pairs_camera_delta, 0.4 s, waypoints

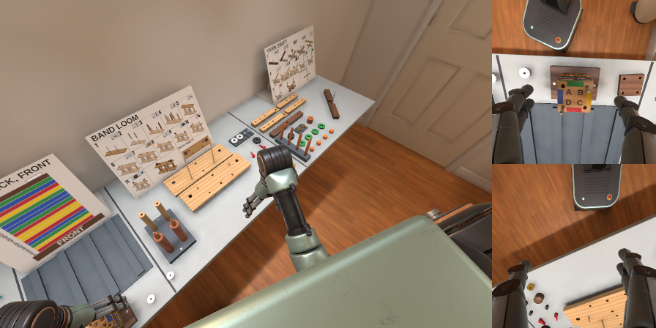R 70 133 716, 0 60 80, -92 30 -23, 126, tips 0 -75 146, 12 74 147, -12 74 147. L -388 421 561, 1 60 80, -72 56 -42, 122, tips 0 70 146, 12 -68 147, -12 -69 147. Base. Camera 787, 0 -60 -80

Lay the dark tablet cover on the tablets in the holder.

R: position x=+0 y=+0 z=+0 | L: position x=-16 y=-70 z=-31 rotation rx=+0.5 ry=+5.0 rz=+6.7 grip=-30 thumb thumb_x=+0 thumb_y=-14 thumb_z=+0 index index_x=+0 index_y=+19 index_z=+0 middle middle_x=+0 middle_y=+19 middle_z=+0 | base forward=+0 left=+0 turn_left=+0.0
